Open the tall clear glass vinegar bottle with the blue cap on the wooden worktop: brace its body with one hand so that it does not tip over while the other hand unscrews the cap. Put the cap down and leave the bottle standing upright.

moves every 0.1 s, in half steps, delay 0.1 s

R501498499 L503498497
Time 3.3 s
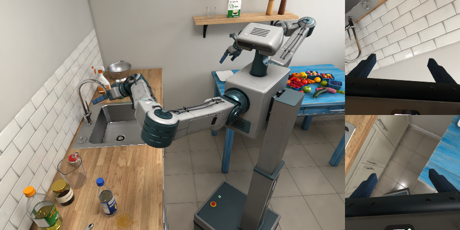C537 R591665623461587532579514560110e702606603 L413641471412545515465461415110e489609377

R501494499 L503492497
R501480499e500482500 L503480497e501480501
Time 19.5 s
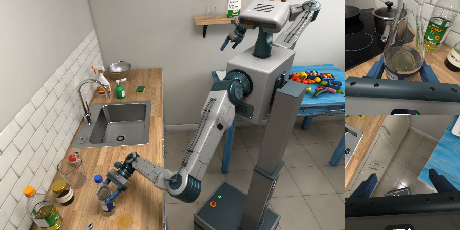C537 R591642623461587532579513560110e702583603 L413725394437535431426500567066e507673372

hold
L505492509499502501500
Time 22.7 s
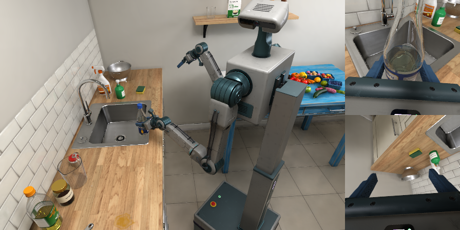C537 R511678641450576542420479444110e584701575 L443724545432535564568500573066e545725449

R427518474442594510460 L547488661501552501500
R425516471443594509460 L548488659503552500500
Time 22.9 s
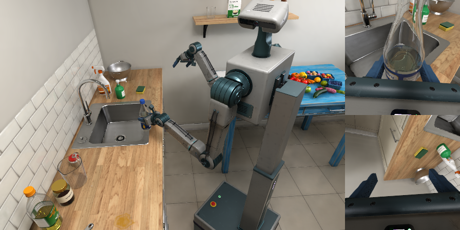C537 R506679640457580541411471464110e576697571 L445724555439535571576501565066e544724458

R424514467447594508500 L548488659503550500500
R422514466449594506464 L549490656503550500500
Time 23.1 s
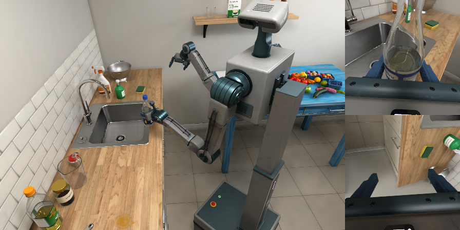C537 R500681638465586538406465493085e568691570 L448724568449535579584501554066e542722466

R422514463453594505500 L549490656501550499500
R422514463456594505500 L550490652501550499500
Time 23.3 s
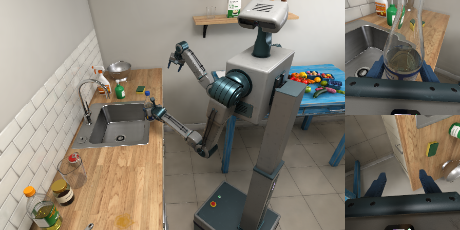C537 R493682635474590534409465523070e563685570 L452724580460535585591501542066e539720475

R427514462459596503500 L549488648501550499500
R430516459460596501500 L547488636501546501500
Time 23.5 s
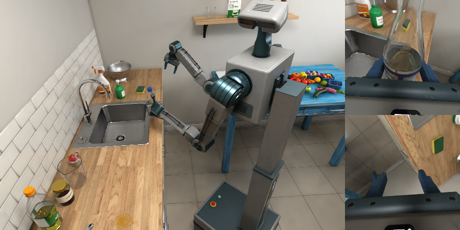C537 R487684632481594528419469550060e558678570 L455724593472535590596500529066e535716483

R434516458462596500500 L540488618501540501500
R437516452466596499500 L534494593500532500500
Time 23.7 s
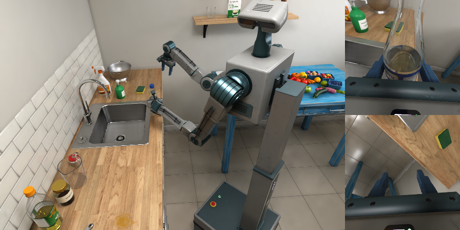C537 R480686629488597522436476573060e554671572 L459724604484535592599501517066e531712490

R440516444469598499500 L527502568501524499500
R442514437472596499500 L521510543501516499500
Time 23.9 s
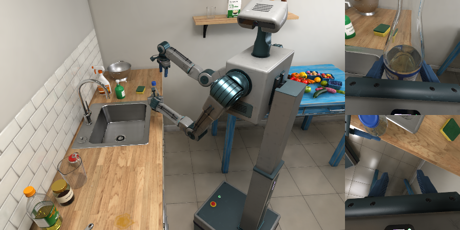C537 R473688625495599513464486592060e550664573 L461725613494535593600501507066e528709495

R449512433476588498500 L512516522
R455510436482576498500 L507520507
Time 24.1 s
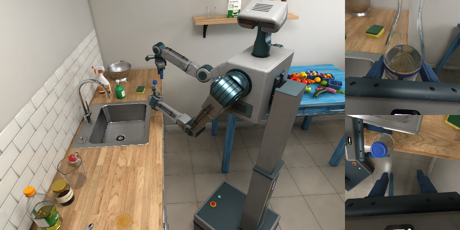C537 R470689621498600508483492598060e548657574 L462726616496535594600501504066e526707497

R466506442487558498500 L504518502
R475504455492542500500 L504512499
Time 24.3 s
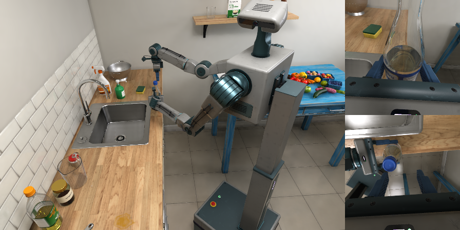C537 R466690616500600503504497600060e545651573 L463729616497535594600501503066e526707497

R488500473496524501500 L504504499
R498498486
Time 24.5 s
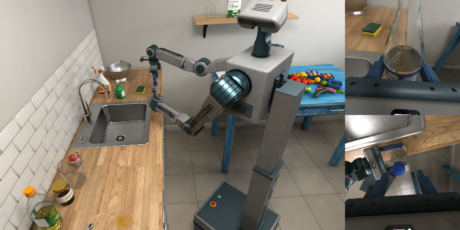C537 R463691613501600501515499599060e545649573 L463730616497534594600500503066e526707497

hold
hold
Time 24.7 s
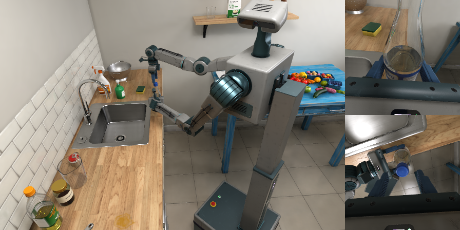C537 R463691612500600500518500598060e544649573 L463730616497534594600500503066e526707497

hold
hold
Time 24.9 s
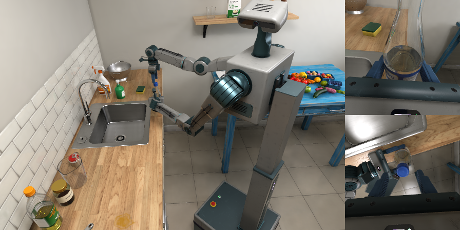C537 R463691612500600500518500598060e544649573 L463730616497534594600500503066e526707497

hold
R507494496 L503494497
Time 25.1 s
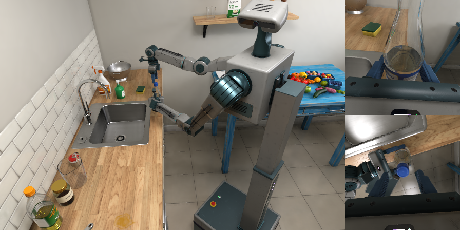C537 R463691612500600500518500598060e544649573 L463730616497534594600500503066e526707497

R512492495
hold
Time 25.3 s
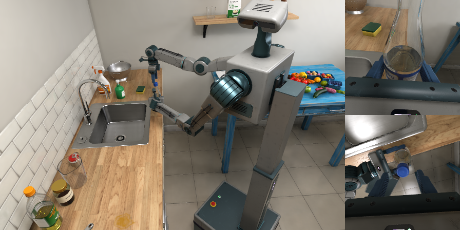C537 R463691612500600500518500598060e545649573 L463730616497534594600500503066e526707497

hold
hold
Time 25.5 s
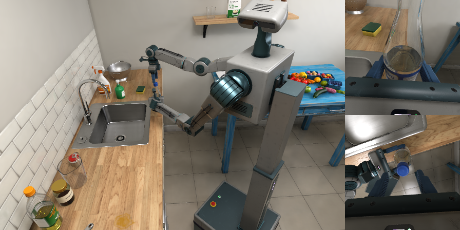C537 R463691611500600500518500598060e545650572 L463730616497534594600500503066e526707497

hold
R504506496
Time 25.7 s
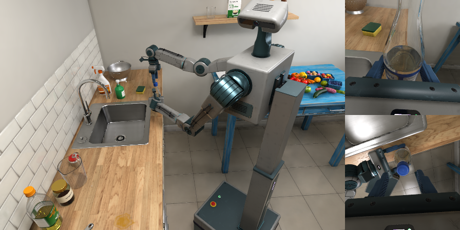C537 R463691611500600500518500598060e545650572 L463730616497534594600500503066e526707497

R504516496
R503532494
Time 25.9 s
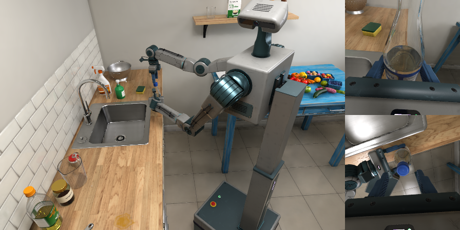C537 R463693611500600500518500598060e545650572 L463730616497534594600500503066e526707497

R503542494
R504540496
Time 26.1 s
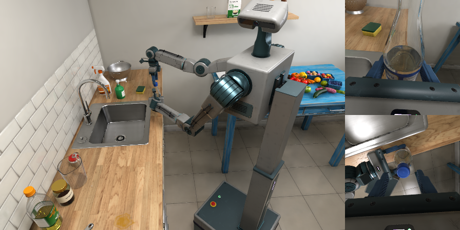C537 R463696611500600500518500598060e545651572 L463730616497534594600500503066e526707497

R504528496
R506514497
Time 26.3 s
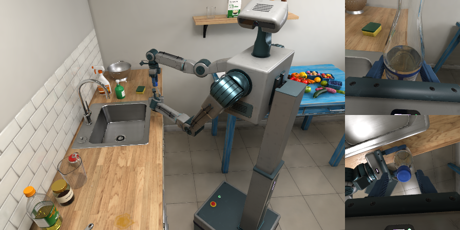C537 R463699611500600500518500598060e545652572 L463730616497534594600500503066e526707497

hold
hold
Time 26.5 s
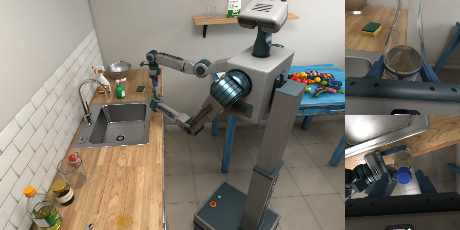C537 R463700611500600500518500598060e545652572 L463730616497534594600500503066e526707497

R506496497500500500460
R506496497500500500460
R504496496500500500460
